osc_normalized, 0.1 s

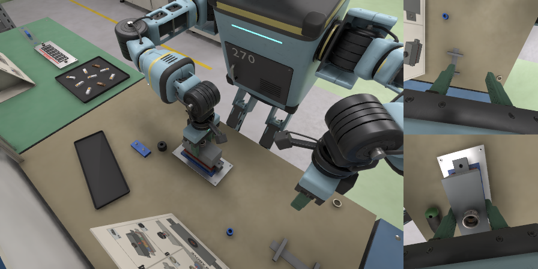R 426 23 930, 1 0 -100, 100 0 1, 51. L 450 329 1072, 0 0 -100, -100 1 0, 60. Base. Camera 731 288 1504, -47 -41 -78, -65 76 -1

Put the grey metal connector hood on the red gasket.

[-0.002, 0.001, -0.027, 0.000, 0.000, 0.000, 0.26, 0.000, 0.000, 0.000, 0.000, 0.000, 0.000, -0.08, 0.000, 0.000, 0.000]
